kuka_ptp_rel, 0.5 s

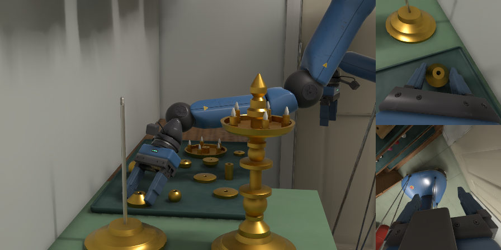R joints 0 -26 132 0 -106 0, 272 -215 843, 0 0 -100, 0 -100 0, 94. L joints 37 20 65 -38 -56 -121, 475 659 806, 9 70 -71, 99 -12 0, 57. Torso joints 693. Base. Camera -180 1589 1230, 48 -85 -22, -87 -49 0

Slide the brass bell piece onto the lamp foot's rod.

R: PTP_REL {A1 0.10, A2 -0.06, A3 0.03, A4 0.02, A5 0.04, A6 -0.09}
L: PTP_REL {A1 0.00, A2 -0.38, A3 2.38, A4 0.76, A5 -1.57, A6 -1.41}
L: GRIP(45.8)
